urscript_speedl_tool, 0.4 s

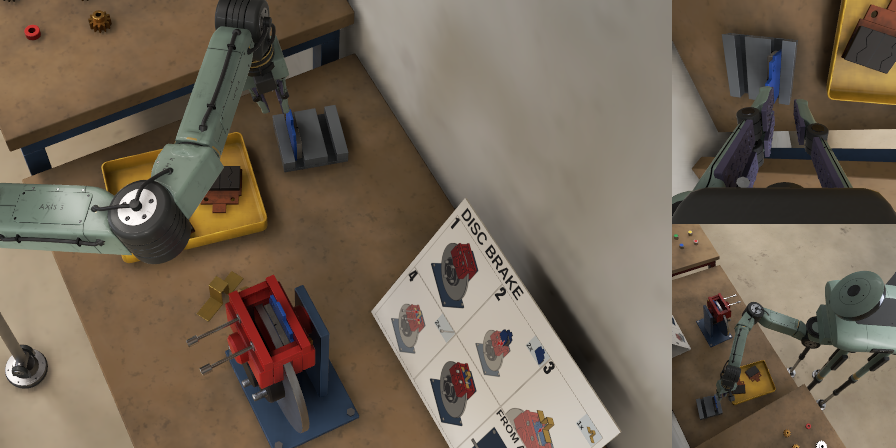R -81 1564 1164, 15 98 10, -94 18 -28, 20. Base. Camera 1722, 2 86 51, 100 -2 0

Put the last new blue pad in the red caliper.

speedl(in_tool([-0.015, -0.018, 0.004, -0.04, 0.04, 0.15]), a=5)
rq_move(212)
set_base([0.000, 0.000, 0.000])
